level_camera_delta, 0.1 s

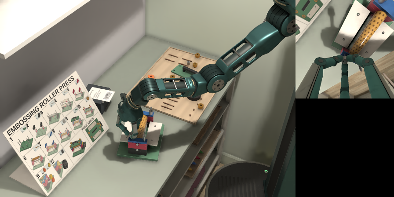R -53 1177 1172, 1 100 -1, 99 -1 -17, 12, tips 0 -14 152, 12 7 152, -13 8 152. Base. Camera 1303, 1 65 76, 100 -1 0

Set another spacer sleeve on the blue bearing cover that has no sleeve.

R500515500500500500488t500505497i497495498m504495498 B500500500
